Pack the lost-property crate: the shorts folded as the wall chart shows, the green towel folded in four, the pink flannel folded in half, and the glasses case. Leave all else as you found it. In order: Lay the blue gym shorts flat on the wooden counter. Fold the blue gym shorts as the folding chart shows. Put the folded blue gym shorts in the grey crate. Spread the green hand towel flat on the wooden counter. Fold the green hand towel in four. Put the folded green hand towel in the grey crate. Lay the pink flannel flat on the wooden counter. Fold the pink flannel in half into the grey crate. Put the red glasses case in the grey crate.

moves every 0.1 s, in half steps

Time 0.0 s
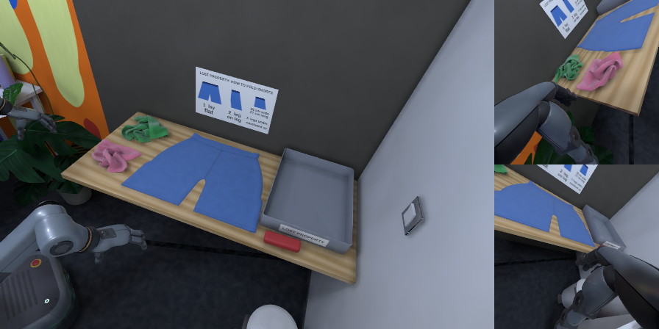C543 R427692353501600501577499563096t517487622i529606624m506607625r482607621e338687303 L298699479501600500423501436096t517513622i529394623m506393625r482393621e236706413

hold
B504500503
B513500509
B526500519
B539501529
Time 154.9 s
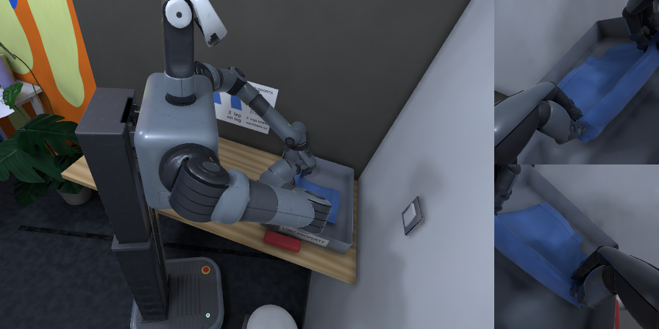C543 R575718427493600503597507476001t515540622i524557626m506558627r487548621e552627350 L591719475493600502414493550001t519465624i524447626m506449626r487452621e499625505

R480518502500498504500 L483516507502500503500
R487512501502498503500 L487512505502500503500
R492506498
hold
hold
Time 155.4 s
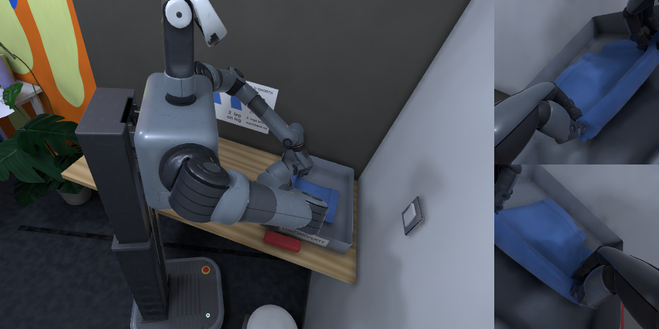C543 R571722428491599504597510476001t515540622i524557626m506558627r487548621e551629351 L588722476491600503414491550000t519465624i524447626m506449626r487452621e498625505

hold
hold
R496504498499500503500 L498502504501498502500
R493506500 L495506503
R491508501499500503500 L491510505502500503500
R491510501 L491510505
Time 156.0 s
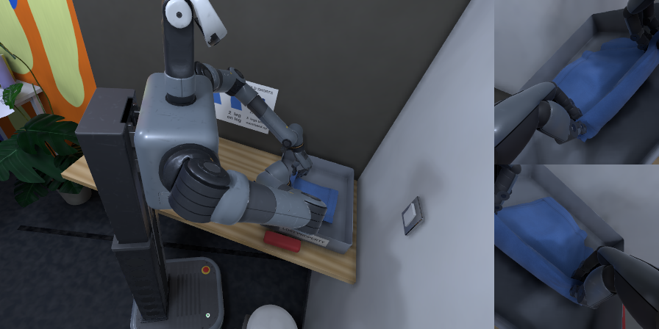C543 R571723428489599504596511476001t515540622i524557626m506558627r487548621e551630351 L586723476489599504414489550000t519465624i524447626m506449626r487452621e498626505

R491512501499498503500 L493508504
R490510499500498504500 L491508505501500502500
R490510499 L491508505502500503500
R490510499e499500505 L493510504
R490510499499500503500 L493510504
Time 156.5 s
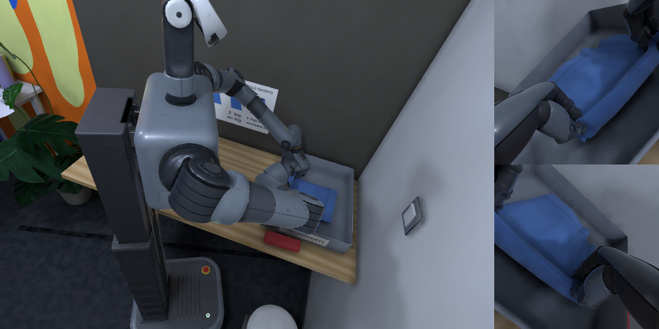C543 R569725429488599504596513476001t515540622i524557626m506558627r487548621e550631352 L585725477488599504414487550000t519465624i524447626m506449626r487452621e498626505

R491510501 L491508505499498503500
R491512501500500504500 L491508505500498504500
R491510501 L493508504
R491510501 L492508502
R491510501 L493508504501500502500
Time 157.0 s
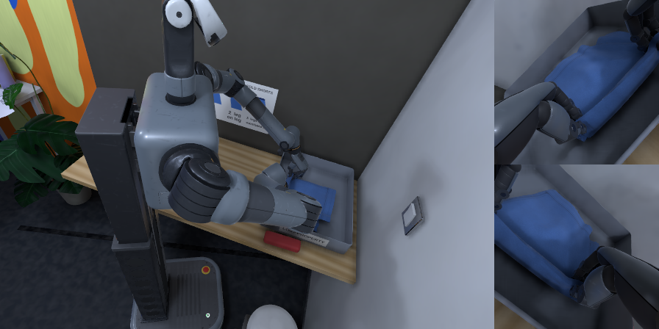C543 R567728429486599504596514476001t515540622i524557626m506558627r487548621e549632353 L583728478486599504414486549000t519465624i524447626m506449626r487452621e498627505

R491510501500500504500 L491510505502500503500
R491510501 L493508504
hold
Rt507535481
R496504498
L499502503
Rt507533483i498476489m500485492r500501500 Lt504462480i498525488m500514492r500499500
R496500498t504517492i499488494m500494495r499508501 L499500503t501477490i499511495m500503496r499491501
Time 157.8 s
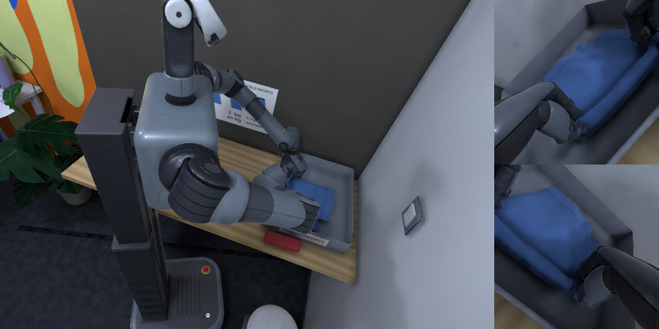C543 R566729430485599504596516476001t515540622i524557626m506558627r487548621e548633354 L582729478485599505414485549000t519465624i524447626m506449626r487452621e498627505

R496498498t502494500i501507499m500508498r498520502 L499496503t499501498i501491499m500487498r499484501
R497496499t502482501i502516499m500513498r498520500 L499494503t498514500i502483500m500482499r498482500
R499496498t501479501i502516499m500514499r499514499 L498494501t498517501i502481500m500485499r499489499
R500496500t500485501i501511500m500508500r499507498 Lt499516501i501486499m500489500r499490499
Rt500495500i500503500 Lt500505500i500495499m500495500
